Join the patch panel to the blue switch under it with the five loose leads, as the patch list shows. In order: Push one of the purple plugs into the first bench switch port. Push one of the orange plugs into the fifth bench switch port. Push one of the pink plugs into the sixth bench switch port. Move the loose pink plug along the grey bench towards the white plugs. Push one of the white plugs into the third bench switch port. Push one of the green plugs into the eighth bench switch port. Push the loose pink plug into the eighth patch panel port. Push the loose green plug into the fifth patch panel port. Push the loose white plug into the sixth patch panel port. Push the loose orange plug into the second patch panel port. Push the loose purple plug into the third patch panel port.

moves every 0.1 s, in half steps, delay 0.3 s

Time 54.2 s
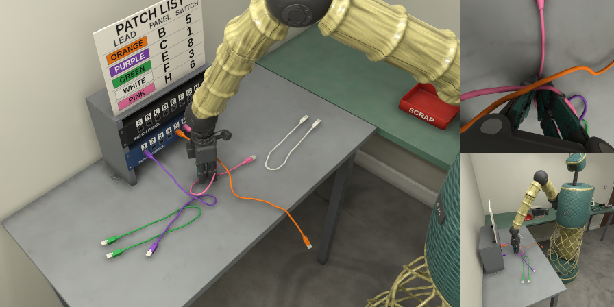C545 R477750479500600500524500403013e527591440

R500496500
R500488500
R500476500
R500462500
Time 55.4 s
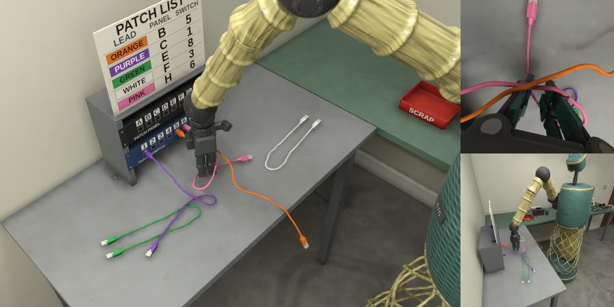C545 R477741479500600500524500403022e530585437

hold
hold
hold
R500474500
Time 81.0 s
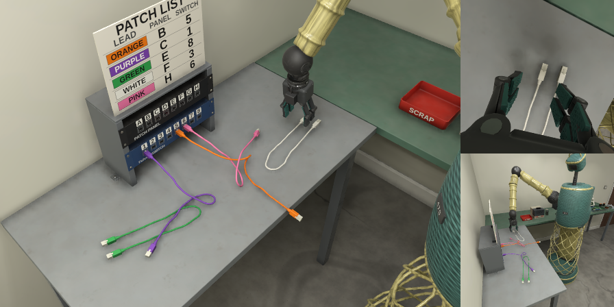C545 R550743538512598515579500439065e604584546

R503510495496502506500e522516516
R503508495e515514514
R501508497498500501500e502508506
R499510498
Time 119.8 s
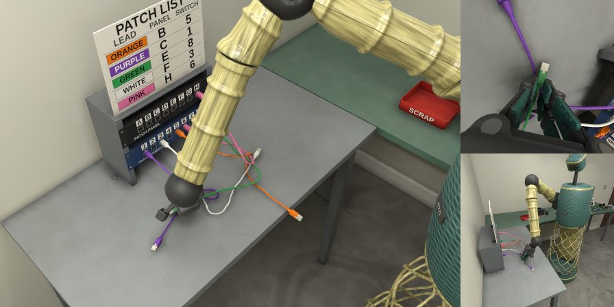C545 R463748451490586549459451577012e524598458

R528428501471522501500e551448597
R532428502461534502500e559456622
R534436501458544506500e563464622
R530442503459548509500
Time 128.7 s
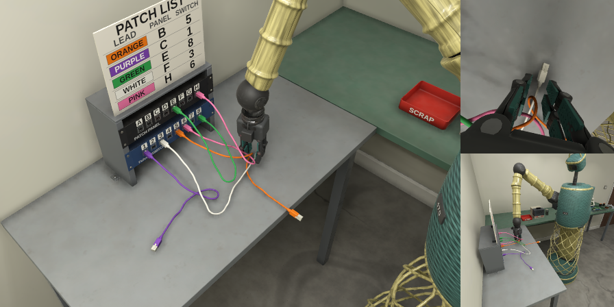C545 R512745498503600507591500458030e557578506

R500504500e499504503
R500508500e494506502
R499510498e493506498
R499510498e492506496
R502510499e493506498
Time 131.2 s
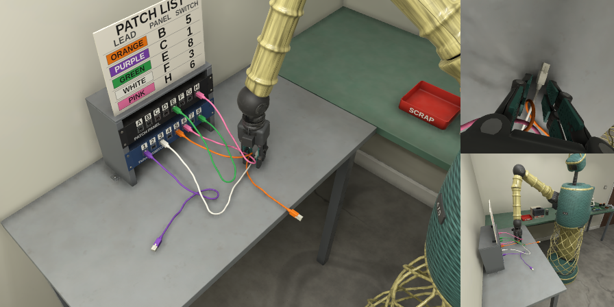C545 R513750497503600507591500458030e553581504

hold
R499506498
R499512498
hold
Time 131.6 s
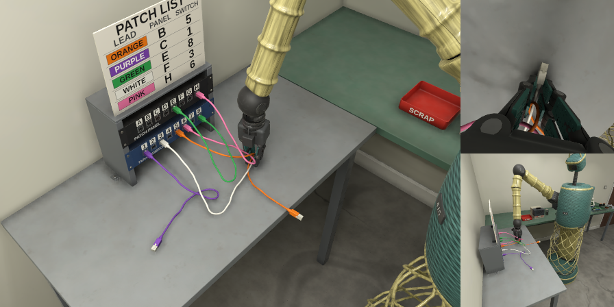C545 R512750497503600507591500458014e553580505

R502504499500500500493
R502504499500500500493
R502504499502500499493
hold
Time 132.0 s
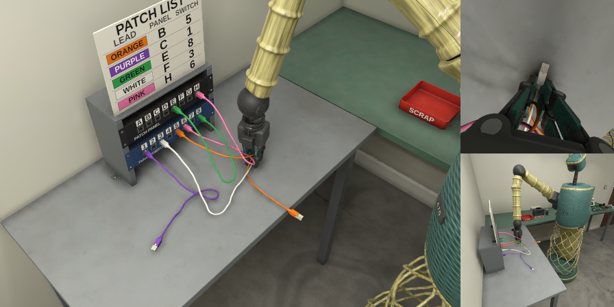C545 R512751497503600507591500458014e552581504

hold
hold
R509494516
R518486530e529492530
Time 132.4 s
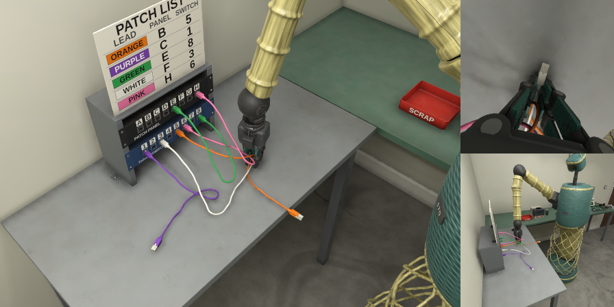C545 R512751497503600507591500458012e552581503

R535480518e532480519
R554478493e516466484
R562478457500498500500e493458441
R555476425499496498500e479456410
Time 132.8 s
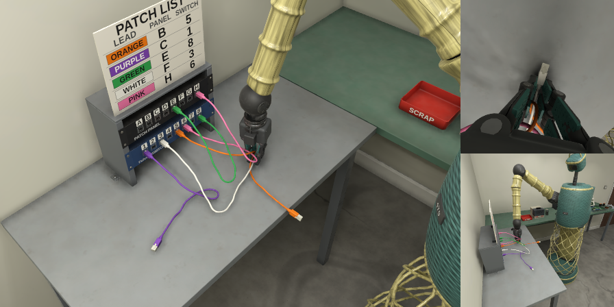C545 R514750500503600507591500458012e555580506

R543464412501490497500e490454411
R528448413501482497500e515448436
R515436424499472498500e537448473
R502426430498460501500e554448499
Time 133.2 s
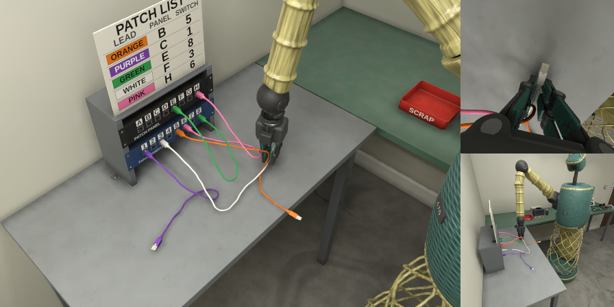C545 R526745493503600507591500459012e554571495

R489418436498454501500e567454524
R480416446498450501500e570464540
R472416459499446503500e571476555
R463414472499444503500e569488563
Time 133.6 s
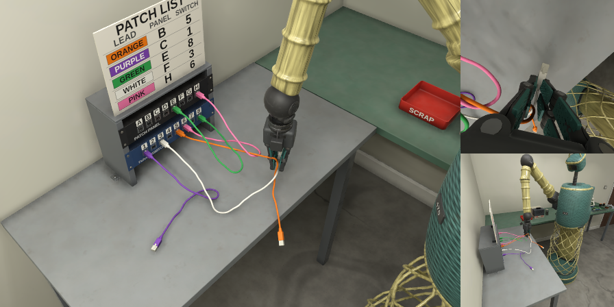C545 R528732476503600508597499477013e561560487

R455414485499444503500e565498569
R447418499499444503500e557508572
R441426513499444503500e547520571
R433434526499446503500e536530570
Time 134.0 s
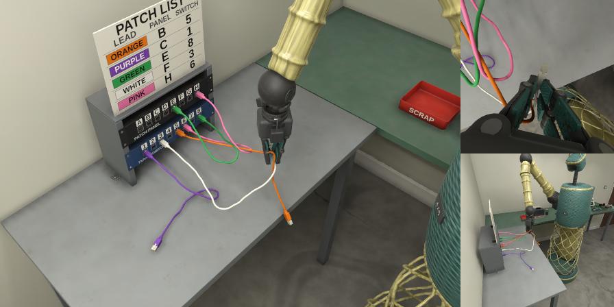C545 R521715468500600508599499513013e575556498

R423454542499450503500e517540566
R417472555501456502500e502548558
R416492564501466502500e488552548
R417508567501478502500e476550535
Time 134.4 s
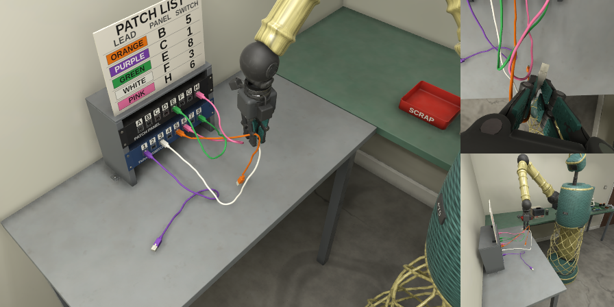C545 R509699471497600507586499551012e585560513

R419518567501490502500e468548523
R422524564e463546514
R428530557501500502500e461544511
R441532551e465540509
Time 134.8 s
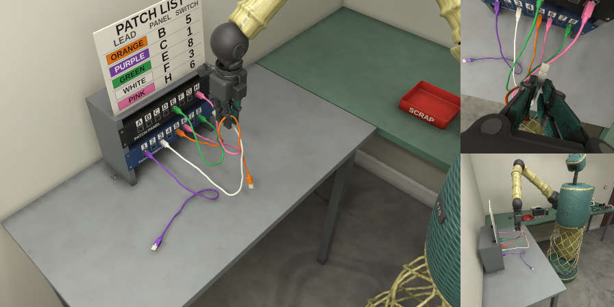C545 R491697484496600505570499571012e582570524

R457526542
R470514529
R482506516
hold
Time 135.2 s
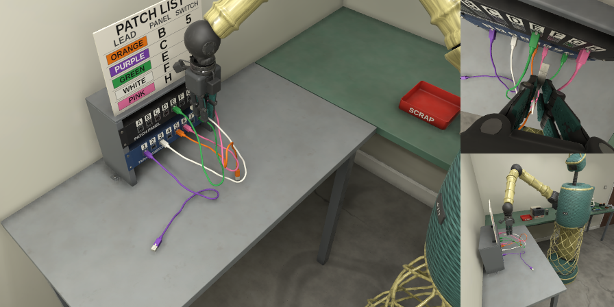C545 R476703496496600505569499572012e574580526

hold
hold
hold
hold
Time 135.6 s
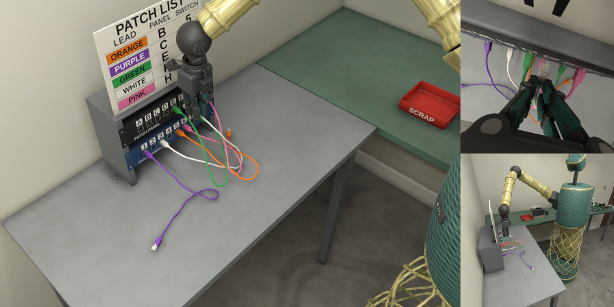C545 R471705501495600505569500572012e571583527

hold
hold
hold
hold
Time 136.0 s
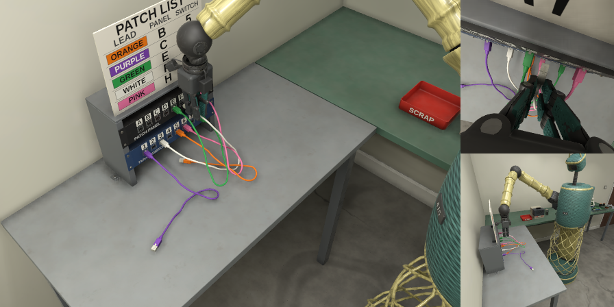C545 R471705501495600505569500572012e571583527

hold
hold
hold
hold
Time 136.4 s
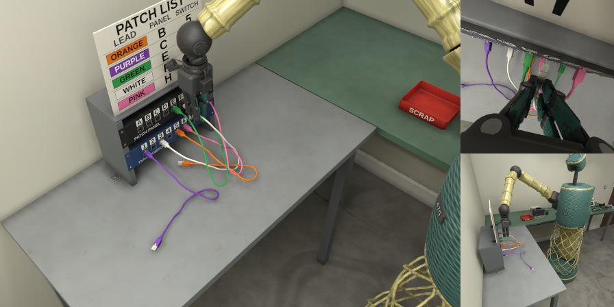C545 R471705501495600505569500572012e571583527

hold
hold
hold
R499498503503500503500
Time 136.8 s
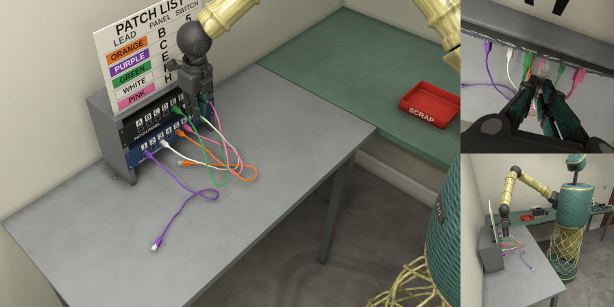C545 R471705501495600505569500572012e571583527

R496498506504500507500
R494498506
R492498507
R489500510
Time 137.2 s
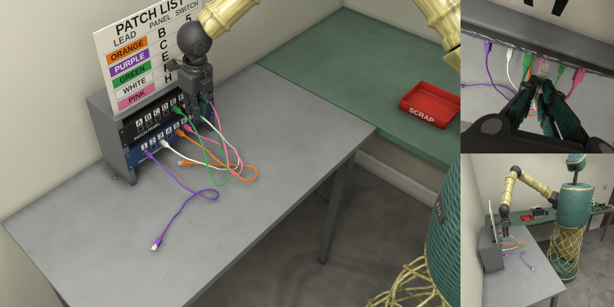C545 R471705501494600506569500572012e572583526

R489500510
R489498510
R489498510
R485498513
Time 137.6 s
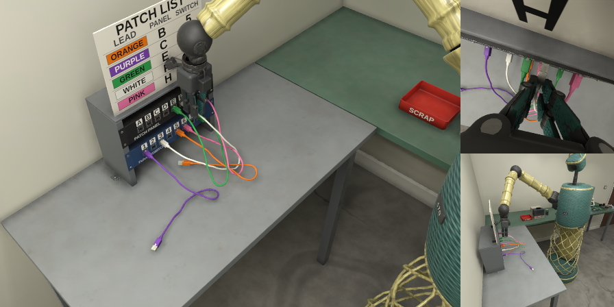C545 R469705503492599507569500572013e571583526

R484500514
R485500513503500503500
hold
hold
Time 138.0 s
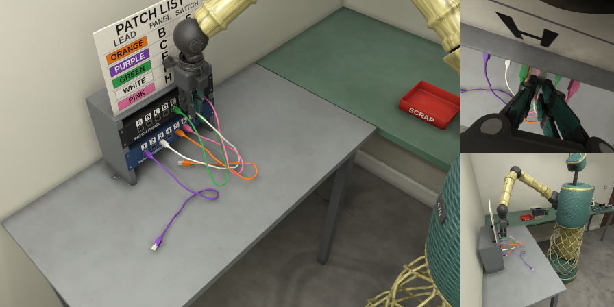C545 R468705505493600507569500572013e570584526

hold
hold
R494500506503500503510e503500503
R497500503
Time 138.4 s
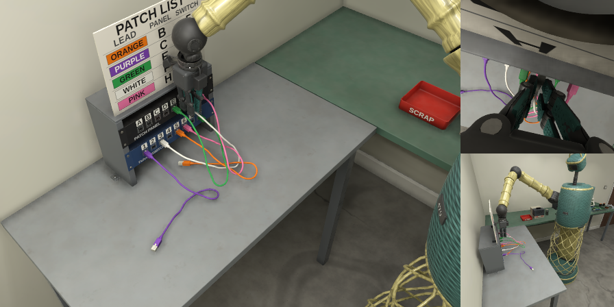C545 R467705505493600507569500572012e570585526

R499500503
hold
hold
R501494496
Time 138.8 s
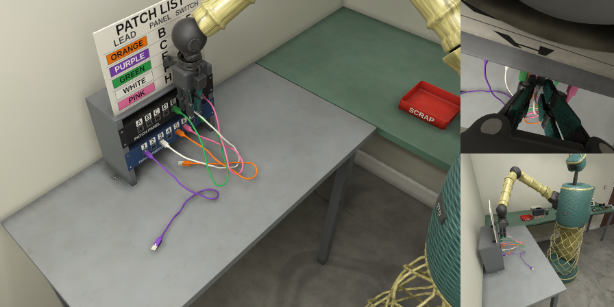C545 R467705505493599507569500572023e570585527

R506480492
R516460484
R537448465499500503500
R554446446498500507506e556456503
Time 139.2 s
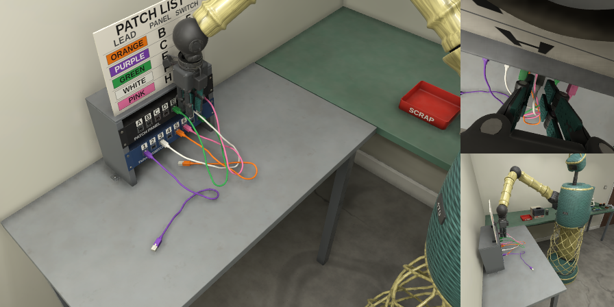C545 R467705505492599508569500572022e570584527

R563456443495498525500e582456517
R565470449490498541504
R555486463487498544500
R542496475488498542500e573470510
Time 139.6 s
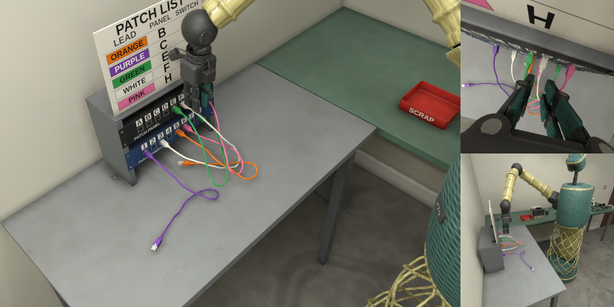C545 R474695498489599507569502572027e578576526

R532502483492498539500e549460484
R531506486494498532500e539478498
R534506487495498523500
R532508494494498521500e553562577
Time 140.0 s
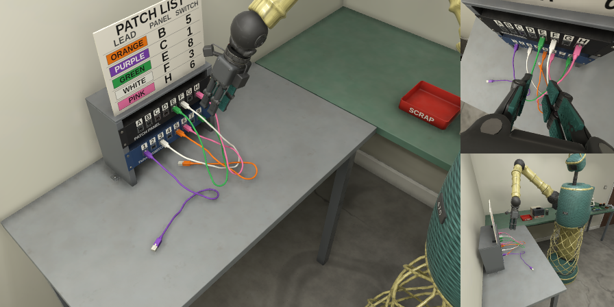C545 R486691490459591500563529572031e597567529

R529510499495498523500e559582588
R528508497497500522500e557588584
R547514489501500515500e555572564
R579526484503500501500e552542537
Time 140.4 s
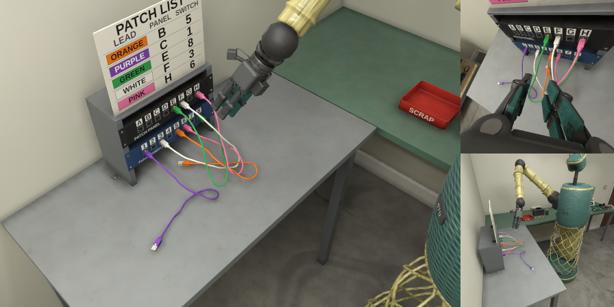C545 R493693488441581496555544571031e608570537

R592540486503500482500e531498505
R584548493503500463500e493456471
R564560502502498455500e468460468
R541582510499496458500e449490481
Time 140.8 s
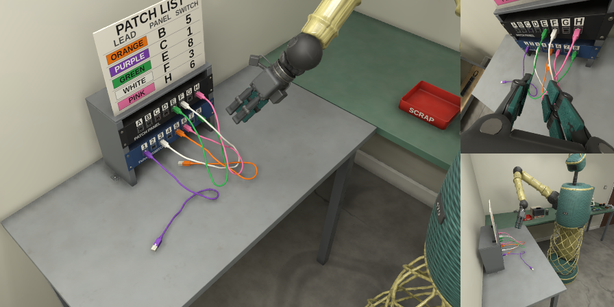C545 R504697486433574495550550571031e620585550

R523598518496498470500e435516494
R504596518
R489580510499500496500
R485562501
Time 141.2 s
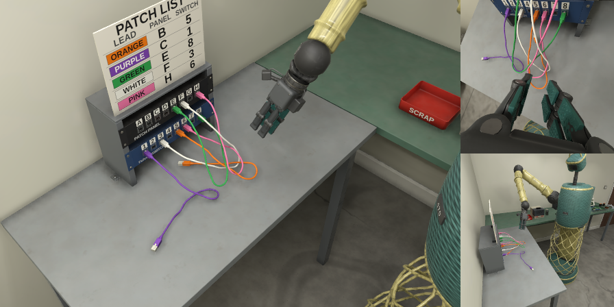C545 R519710486456590495560534572031e616581547

R487538498
R493516498
hold
hold
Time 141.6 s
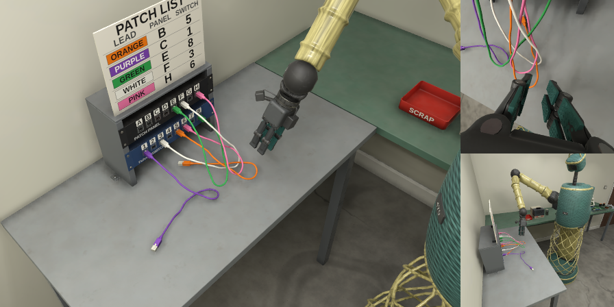C545 R518729489462592493562531572031e604592550

hold
R499500498
R499500498498500501493
R501506502489494504500
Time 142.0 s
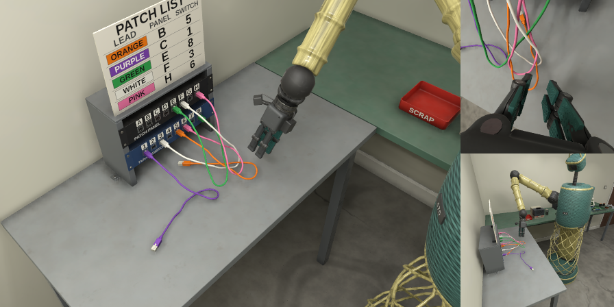C545 R517731489462592493562531572031e602594551

R501514504476488510500
R500518506468484513500
R503520508468484513500e483472480
R497518505470486512500e433436444
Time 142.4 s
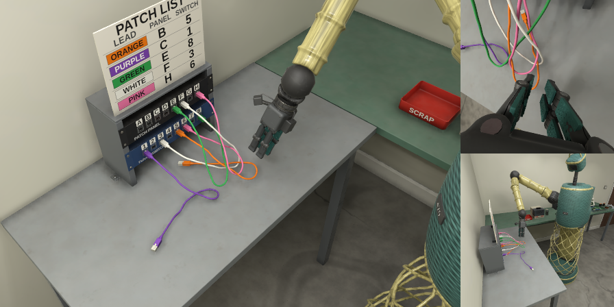C545 R517732489461591487560536572024e604595552

R498514501474486511500e412440432
R497512503474486511500e419468445
R501514504470484510500e439502474
R503518509466484511500e458534499
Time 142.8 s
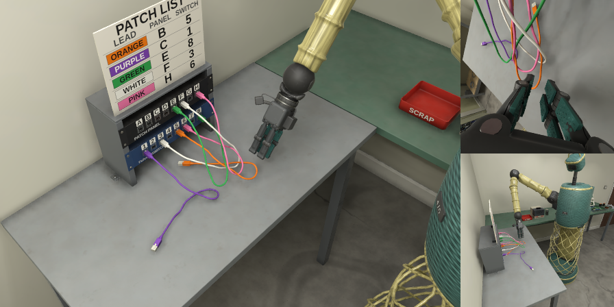C545 R517736491456581462547558567024e601591549

R502522514466484513500
R503518508472486511500
R502506499483492506500
hold
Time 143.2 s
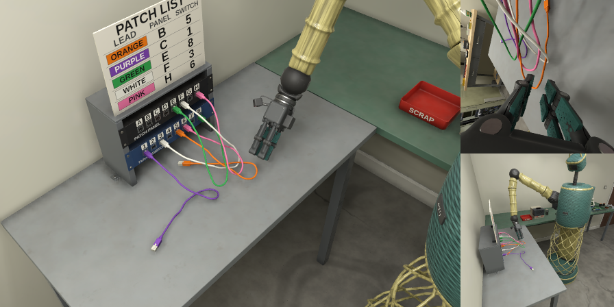C545 R517740493456566439535575556024e588590542

R500498494
hold
R497504499501500502496
R488512489501502502500
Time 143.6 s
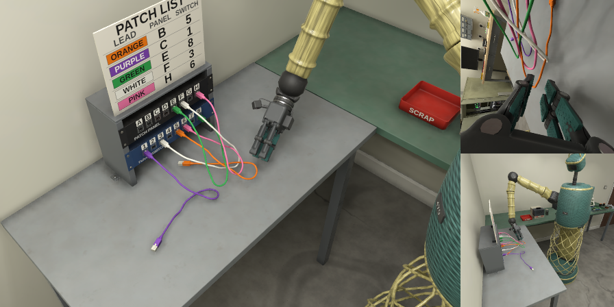C545 R517741493457557430529582550024e585597545

R480518477
R476522472e483528506
R476520478500498500497
R483512493500492500500
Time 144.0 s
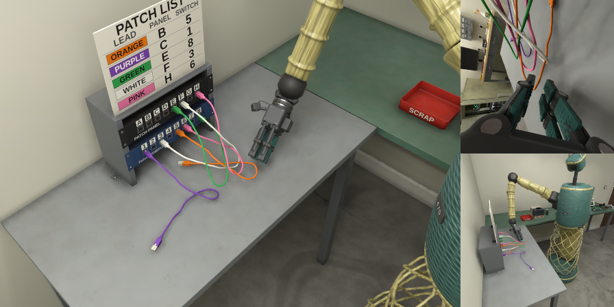C545 R516743492456557431528582549020e585599545

R486504502500484500500
R482500508499476498500
R476502510501470497500e430496447
R470502512501470496500
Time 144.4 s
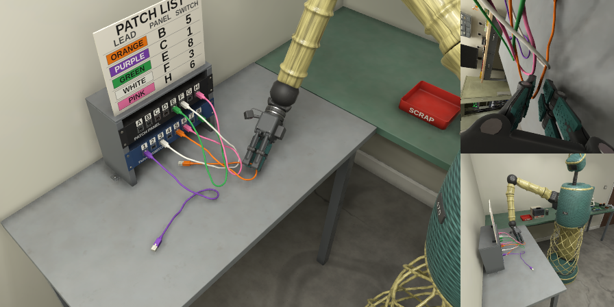C545 R511747488459557429526582551017e579603544

R468502513499472496500
R470502510499476496500
R472502505499482496500
R478502503499486498500
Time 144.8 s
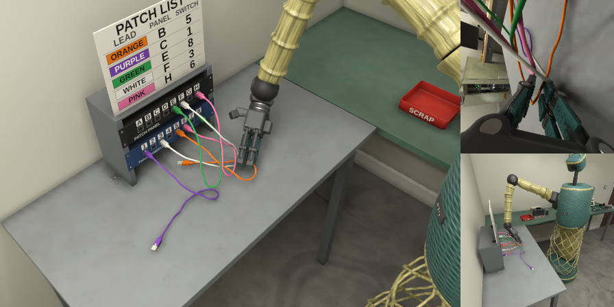C545 R506747491476558422517582555017e565602533

R486502502500490500500
R492500503500496500500e496506499
hold
hold
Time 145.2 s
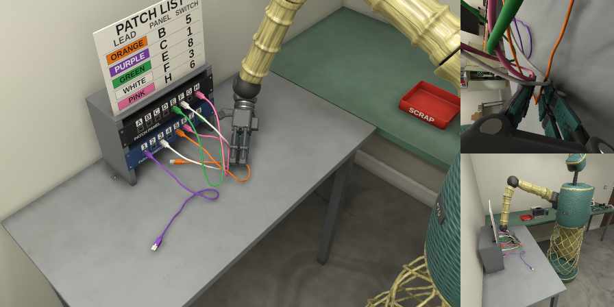C545 R500748492488558419511582557017e554605525

R501498497
hold
hold
R500498500
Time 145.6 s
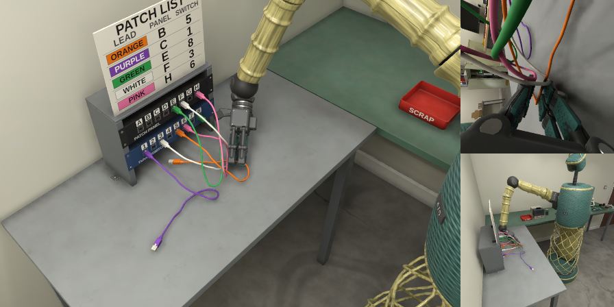C545 R499748493489558419511582557017e554606525

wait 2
R500498500500500500492
R500498500500500500492
R499498498500500500492
R499498498500500500495
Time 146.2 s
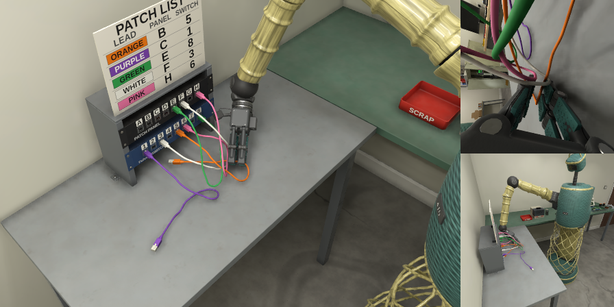C545 R499748493489558419511582557017e554605525

hold
hold
hold
R511500496498506501500
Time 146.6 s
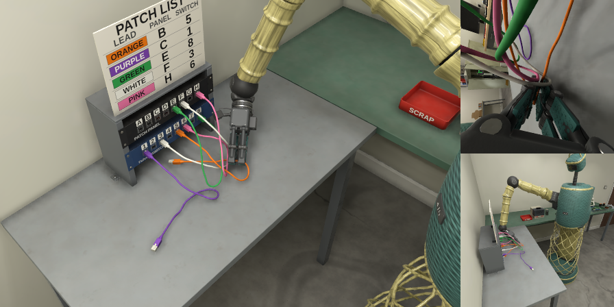C545 R499748493489557419511582556004e554605525

R525498494497516503500
R537496496497524505500
R544494498497528503500e573492560
R541496497495530504500e583502567
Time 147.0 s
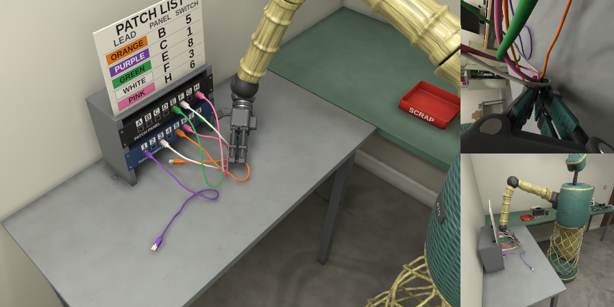C545 R500748492488557419512582556004e555605526

R535496497494532506500
R523498499495522504500
R510498499
R501500497500500500500
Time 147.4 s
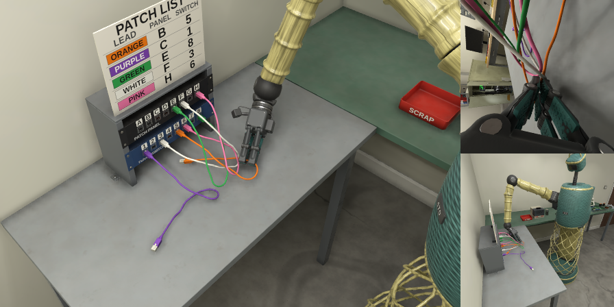C545 R509747492470554422520584550004e569604538

hold
hold
hold
hold
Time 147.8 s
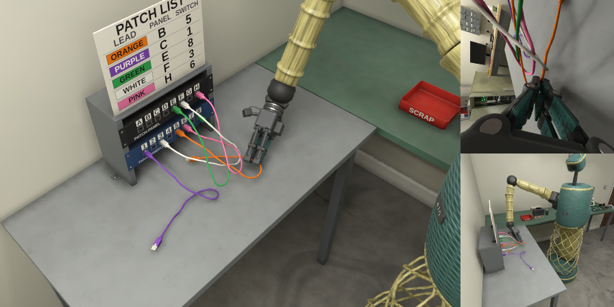C545 R512747492461552424523586546004e577605544

R500498500498510501500
R503498501498520501500
R507498502497530503500e574526551
R509498501497534503500
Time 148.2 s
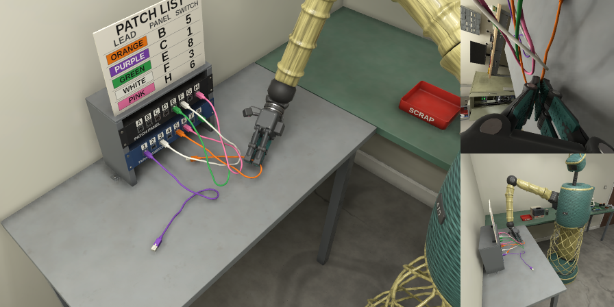C545 R512747492461552424523586546004e577605544

R509498501497536503500e612550566
R507498502497538503500e608558559
R509498501497538503500e593556547
R508498499499538503500e589560540
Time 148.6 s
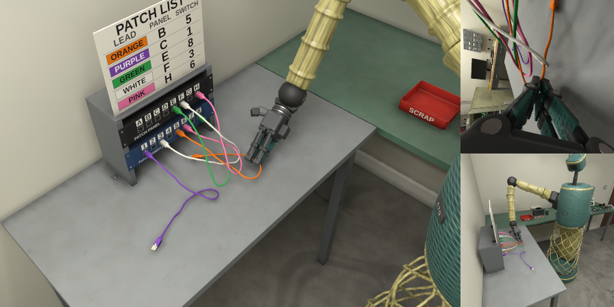C545 R513747492446549432530587539004e591610553

R508500499499536503500e559544525
R511498501498534501500e505504503
R508500499500534500500e467480490
R508500499501536497500
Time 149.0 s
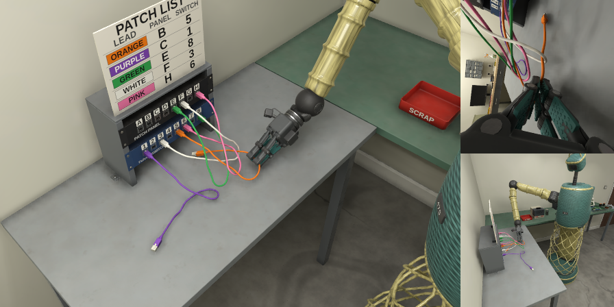C545 R514747492428547449538588527004e612622565

R513502500503538497500
R515500501503540497500
R513500500501540496500
R512502498500538494500
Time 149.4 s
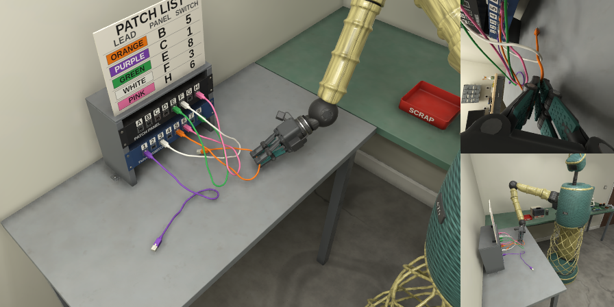C545 R516747492417546468543589516004e609622563

R512500498500538494500
R515500499500538494500
R515500501500538494500
R513500502500538494500
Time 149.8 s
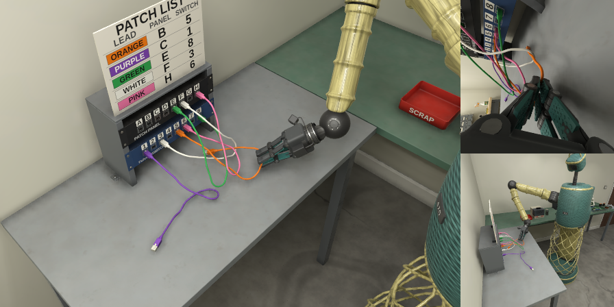C545 R519747493413549493549587503004e598620560

R512500504500538494500e441502475
R512500511498536494500e447498473
R512498517498536494500
R516500522498538494500
